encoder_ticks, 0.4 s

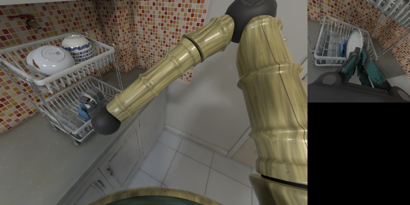R joints 120 7 69 131 -148 -71 -76, 563 251 1099, 77 49 -41, 60 -78 19, 5. Torso joints 639. Base. Camera 134 -2 1495, 74 -1 -67, -2 -100 0
3413,2132,2834,3544,362,1236,1184,5,639,0,0,2048

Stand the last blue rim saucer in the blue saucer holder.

3386,2072,2826,3456,353,1254,1173,0,639,0,0,2048
